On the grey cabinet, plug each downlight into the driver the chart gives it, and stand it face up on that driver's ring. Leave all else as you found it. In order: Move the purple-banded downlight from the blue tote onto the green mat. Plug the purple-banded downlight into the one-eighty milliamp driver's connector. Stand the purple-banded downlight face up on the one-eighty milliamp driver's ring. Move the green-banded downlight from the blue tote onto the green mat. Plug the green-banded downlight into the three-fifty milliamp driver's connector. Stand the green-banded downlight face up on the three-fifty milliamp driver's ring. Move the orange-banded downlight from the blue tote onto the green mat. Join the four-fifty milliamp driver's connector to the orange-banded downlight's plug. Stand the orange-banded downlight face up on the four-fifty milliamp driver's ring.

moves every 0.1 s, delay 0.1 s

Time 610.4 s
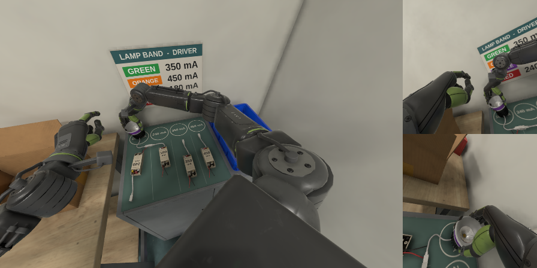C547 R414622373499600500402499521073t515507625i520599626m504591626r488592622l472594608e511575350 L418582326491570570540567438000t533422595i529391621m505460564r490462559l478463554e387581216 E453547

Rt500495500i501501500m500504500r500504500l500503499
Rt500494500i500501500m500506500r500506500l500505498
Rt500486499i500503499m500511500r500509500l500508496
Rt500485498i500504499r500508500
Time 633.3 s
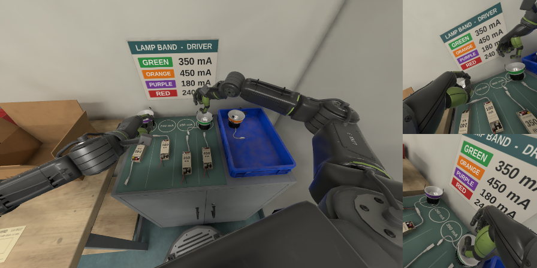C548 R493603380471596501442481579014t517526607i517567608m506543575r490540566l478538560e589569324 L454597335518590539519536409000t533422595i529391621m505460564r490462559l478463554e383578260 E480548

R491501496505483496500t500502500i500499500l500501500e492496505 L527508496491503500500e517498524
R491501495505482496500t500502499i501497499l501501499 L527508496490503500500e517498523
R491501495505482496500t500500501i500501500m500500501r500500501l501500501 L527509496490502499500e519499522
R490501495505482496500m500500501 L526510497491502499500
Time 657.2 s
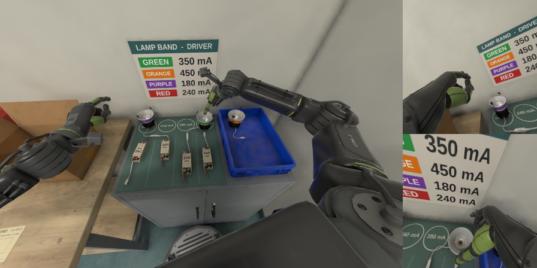C548 R506601385458591508520500598095t515488623i521604625m504592626r487582623l475568608e590570324 L416583343507570571526567431000t533422595i529390622m505460564r490462559l478463554e371575232 E480548

Rm500514499r500520499l497536495
Rm500508499r500510498l500513495
R500500499t500502500i500499500m500502499r500505498l501504499
R499505499t500502501r500502499
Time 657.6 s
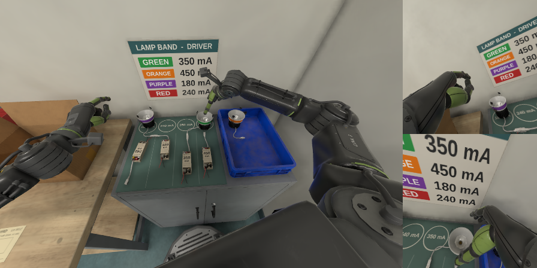C548 R506601385458591508520500598096t515489623i521603625m504605625r488605622l472603603e590570324 L416583343507570571526567431000t533422595i529390622m505460564r490462559l478463554e371575232 E480548

R497512499l500499500
R496521500
R495527500500499499500
R495528500
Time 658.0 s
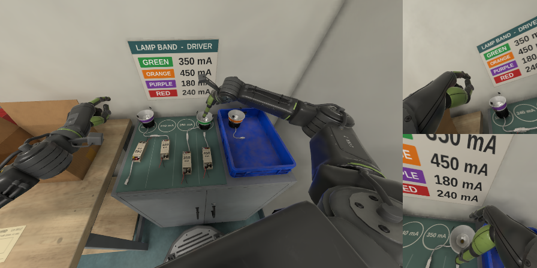C548 R504610385459591508519500598096t515490624i521599626m504604625r488604621l473599605e589574324 L416583343507570571526567431000t533422595i529390622m505460564r490462559l478463554e371575232 E480548

R496526500
R498522499
R500517499501500500500 L501498499
R500512499
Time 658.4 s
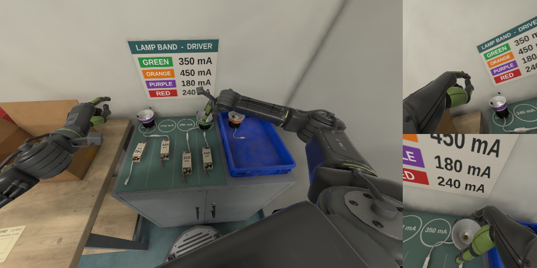C548 R503620385459591508519500598096t515490624i521599626m504604625r488604621l473599605e587578323 L416583343507570571526567431000t533422595i529390622m505460564r490462559l478463554e371575232 E480548

R500507499e500500500
R500502499i500505498
hold
Rt500503500i501506498m500497500r500497500l499498501
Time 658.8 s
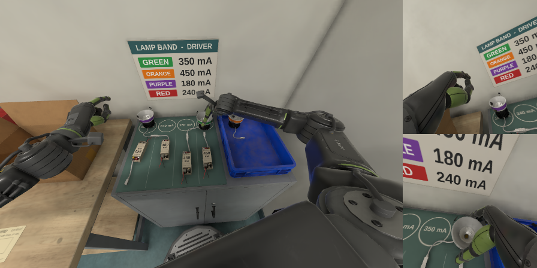C548 R503622385459591508519499598096t515490624i521600626m504604625r488604621l473599605e587578323 L416583343507570571526567431000t533422595i529390622m505460564r490462559l478463554e371575232 E480548

Rt500514501i501504499m500487501r500487500l500488504
Rm500487500l500488504
Rt500512500i500502499m500488500r500488500l500494502
Rt500507500m500494500r500495500l499501499
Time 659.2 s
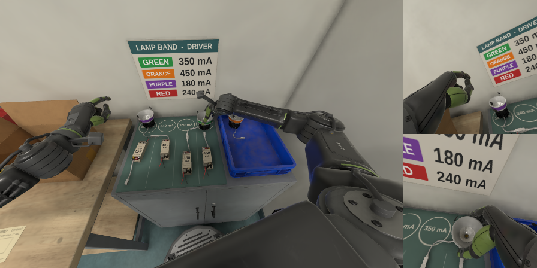C548 R503622385459591508519500598078t515504624i521602625m504590625r488590621l473584611e587578323 L416583343507570571526567431000t533422595i529390622m505460564r490462559l478463554e371575232 E480548

Rt500502500i500497501m500501500r500502500l499510497
Rt501508501i500496501m500499500
Rt501515501i500493502m500497500
Ri499494501
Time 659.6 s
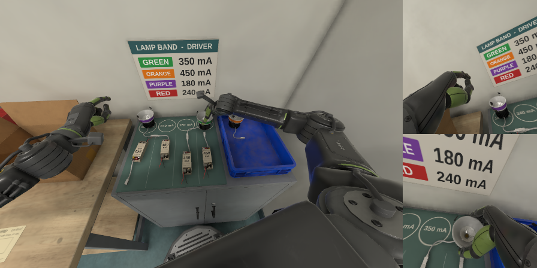C548 R503622385459591508519500598074t515506625i521600626m504591625r488593621l472593608e587578323 L416583343507570571526567431000t533422595i529390622m505460564r490462559l478463554e371575232 E480548

Rt500515499i499491501m500493499r500498500l500499501
hold
Rt501514499
Ri500492501
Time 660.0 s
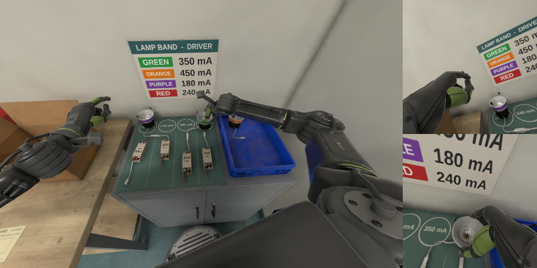C548 R503622385459591508519499598073t514506624i521599626m504590625r488591621l472592608e587578323 L416583343507570571526567431000t533422595i529390622m505460564r490462559l478463554e371575232 E480548

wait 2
R497496499499498500500
R493493500499496500500
R487490502500492500500
R481488503501489500500
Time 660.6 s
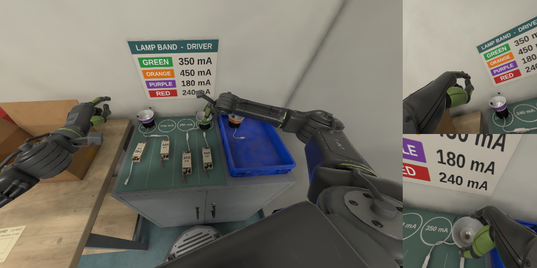C548 R501621386459591506514500599073t514506624i521598626m504589625r488591621l472592608e586578324 L416583343507570571526567431000t533422595i529390622m505460564r490462559l478463554e371575232 E480548

R476488504500486501500t502516500i499494501
R472491505500484501500
R472494506501483500500
R473497505501484500500
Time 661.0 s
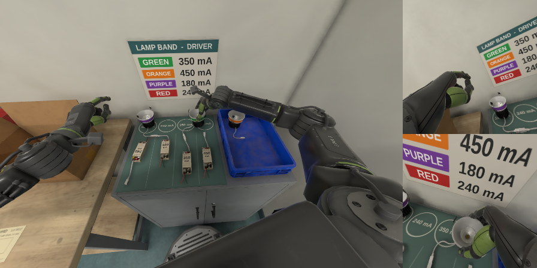C548 R489617387458591497492500600073t514506624i521598626m503589625r488591621l472592608e579576328 L416583343507570571526567431000t533422595i529390622m505460564r490462559l478463554e371575232 E480548

R477499504500487500500
R481501503500489500500
R486503502501492500500
R491505501501494500500
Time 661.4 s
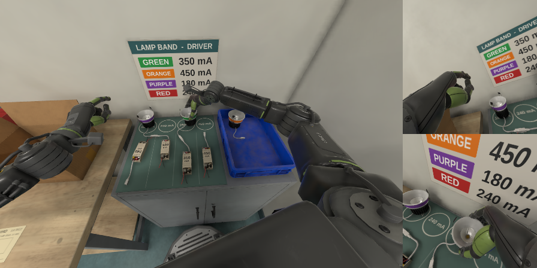C548 R480618389460591489473500596073t515506624i521598626m503589625r488591621l472592608e571577330 L416583343507570571526567431000t533422595i529390622m505460564r490462559l478463554e371575232 E480548

R494505500500496501500
R496504500500497501500
R497502499
R498501499500499500500
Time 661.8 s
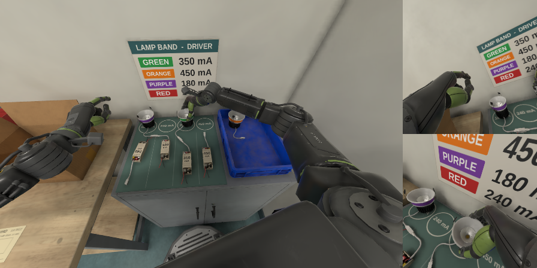C548 R477620390460590487467499594073t515506624i521598626m503589625r488591621l472592608e569578330 L416583343507570571526567431000t533422595i529390622m505460564r490462559l478463554e371575232 E480548

hold
R501499499
hold
Ri499495501m501495500
hold
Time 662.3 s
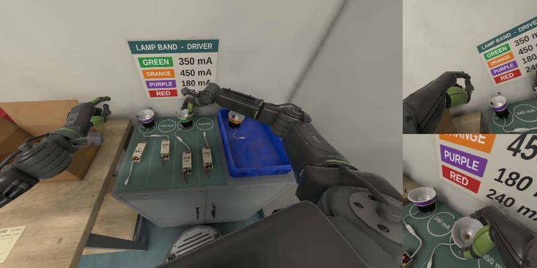C548 R477621389460591486467500594073t515506624i521598626m504589625r488591621l472592608e569578330 L416583343507570571526567431000t533422595i529390622m505460564r490462559l478463554e371575232 E480548

R500499500
R500501500501500500500
R500502500
R501502500t501512500i500498500m500497500
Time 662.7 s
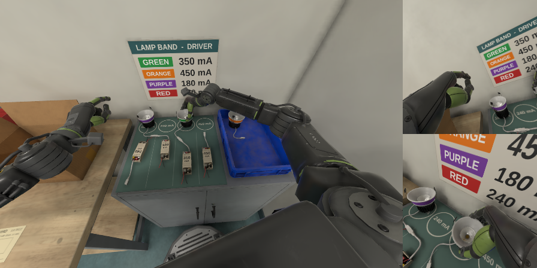C548 R477621390460591487467499594073t515506624i521598626m504589625r488591621l472592608e568578330 L416583343507570571526567431000t533422595i529390622m505460564r490462559l478463554e371575232 E480548

R500502500500500499500t500504500i500499500m500499500
R500502499t500499500i500501500m500501500r500501500l500501500
Rt500496500i500502499m500504500r500504500l500503499
Rt500494500m500506500r500506500l500505498
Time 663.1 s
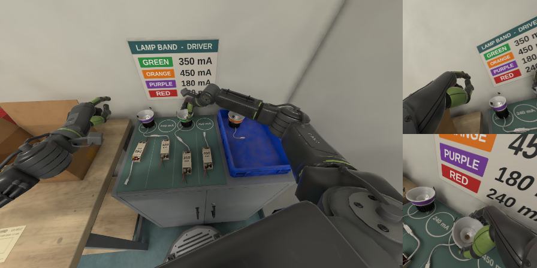C548 R477622390460591487467499594075t514504624i521599626m504590625r488592621l472593608e568579330 L416583343507570571526567431000t533422595i529390622m505460564r490462559l478463554e371575232 E480548

Rt501486500i500505499m500513500r500512500l500509496
Rt501485498i500507498l500508496
Rt501490498i500509497
R500498499t500498499i500506498
